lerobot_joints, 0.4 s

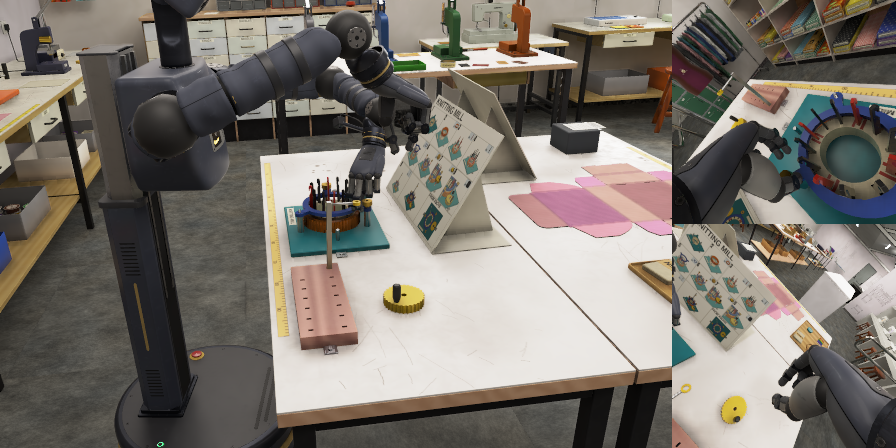R joints 130 68 -106 90 106 -73 -3, 545 -374 319, 0 0 -100, 91 42 0, 4, tips 15 33 125, 16 61 125, 6 43 74, -10 40 66, -21 39 59. L joints 86 20 -92 88 114 -60 -49, 468 -57 80, 0 0 -100, 34 94 0, 31, tips 23 -25 124, 24 -71 125, 6 -71 125, -10 -40 66, -21 -40 59. Torso joints 634. Base. Camera 480 -1386 629, -5 91 -41, 100 4 -3
{"right_j1.pos": 129.6, "right_j2.pos": 67.9, "right_j3.pos": -106.5, "right_j4.pos": 89.8, "right_j5.pos": 106.2, "right_j6.pos": -73.5, "right_j7.pos": -2.6, "right_grip.pos": 4, "right_thumb_x.pos": 15.0, "right_thumb_y.pos": 32.9, "right_thumb_z.pos": 124.7, "right_index_x.pos": 15.7, "right_index_y.pos": 60.8, "right_index_z.pos": 125.5, "right_middle_x.pos": 6.4, "right_middle_y.pos": 43.3, "right_middle_z.pos": 74.0, "right_ring_x.pos": -10.1, "right_ring_y.pos": 40.2, "right_ring_z.pos": 65.8, "right_little_x.pos": -21.2, "right_little_y.pos": 39.5, "right_little_z.pos": 59.3, "left_j1.pos": 86.4, "left_j2.pos": 19.6, "left_j3.pos": -92.0, "left_j4.pos": 88.2, "left_j5.pos": 113.7, "left_j6.pos": -60.2, "left_j7.pos": -49.0, "left_grip.pos": 33, "left_thumb_x.pos": 22.6, "left_thumb_y.pos": -24.9, "left_thumb_z.pos": 124.4, "left_index_x.pos": 23.9, "left_index_y.pos": -71.1, "left_index_z.pos": 125.2, "left_middle_x.pos": 6.4, "left_middle_y.pos": -71.2, "left_middle_z.pos": 125.4, "left_ring_x.pos": -9.9, "left_ring_y.pos": -40.2, "left_ring_z.pos": 65.8, "left_little_x.pos": -21.0, "left_little_y.pos": -39.5, "left_little_z.pos": 59.3, "t1.pos": 634.1, "forward.pos": 0.0, "left.pos": 0.0, "turn_left.pos": 0.0}

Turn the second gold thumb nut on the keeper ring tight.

{"right_j1.pos": 129.7, "right_j2.pos": 68.0, "right_j3.pos": -106.5, "right_j4.pos": 89.8, "right_j5.pos": 106.2, "right_j6.pos": -73.5, "right_j7.pos": -2.7, "right_grip.pos": 5, "right_thumb_x.pos": 15.0, "right_thumb_y.pos": 32.3, "right_thumb_z.pos": 124.8, "right_index_x.pos": 15.0, "right_index_y.pos": 61.2, "right_index_z.pos": 125.5, "right_middle_x.pos": 6.4, "right_middle_y.pos": 43.2, "right_middle_z.pos": 74.0, "right_ring_x.pos": -10.2, "right_ring_y.pos": 40.8, "right_ring_z.pos": 65.0, "right_little_x.pos": -21.5, "right_little_y.pos": 39.6, "right_little_z.pos": 58.7, "left_j1.pos": 86.1, "left_j2.pos": 16.1, "left_j3.pos": -91.4, "left_j4.pos": 81.9, "left_j5.pos": 114.7, "left_j6.pos": -61.6, "left_j7.pos": -51.5, "left_grip.pos": 40, "left_thumb_x.pos": 13.9, "left_thumb_y.pos": -18.2, "left_thumb_z.pos": 124.5, "left_index_x.pos": 23.9, "left_index_y.pos": -71.1, "left_index_z.pos": 125.2, "left_middle_x.pos": 6.3, "left_middle_y.pos": -71.1, "left_middle_z.pos": 125.5, "left_ring_x.pos": -9.9, "left_ring_y.pos": -40.2, "left_ring_z.pos": 65.6, "left_little_x.pos": -20.8, "left_little_y.pos": -39.5, "left_little_z.pos": 59.2, "t1.pos": 633.8, "forward.pos": 0.0, "left.pos": 0.0, "turn_left.pos": 0.0}
